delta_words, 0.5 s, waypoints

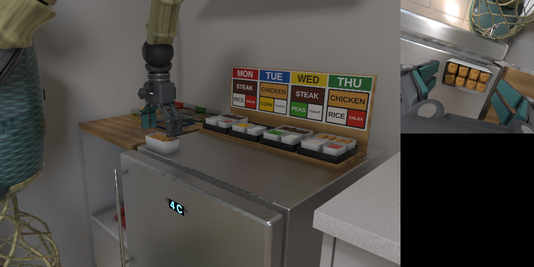R -118 258 930, 0 100 0, -68 0 73, 112. Base. Camera 315, 0 27 96, 100 1 0

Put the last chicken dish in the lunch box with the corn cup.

R right 2 down 28 B500500500
